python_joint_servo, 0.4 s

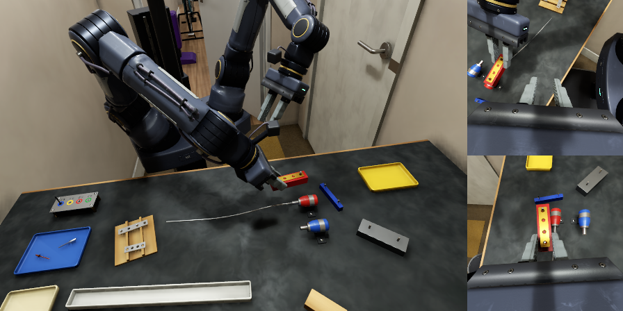R joints -20 42 -6 81 23 45 106, 568 29 105, 17 58 -80, 96 -28 0, 24. L joints -15 16 -8 98 19 64 94, 441 87 190, 3 -57 -82, -100 -7 1, 30. Torso joints 459. Base. Camera 911 -254 578, -68 33 -66, 51 86 -8
right.servo_j([-0.346, 0.738, -0.100, 1.417, 0.409, 0.780, 1.842])
right.gripper.move(0.024)
left.servo_j([-0.268, 0.275, -0.135, 1.702, 0.325, 1.119, 1.637])
left.gripper.move(0.030)
torso.move(0.459)
base.move(0.000, 0.000, 0.000)

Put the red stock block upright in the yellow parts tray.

right.servo_j([-0.427, 0.897, -0.235, 1.182, 0.419, 0.714, 2.128])
right.gripper.move(0.000)
left.servo_j([-0.267, 0.276, -0.135, 1.702, 0.326, 1.119, 1.636])
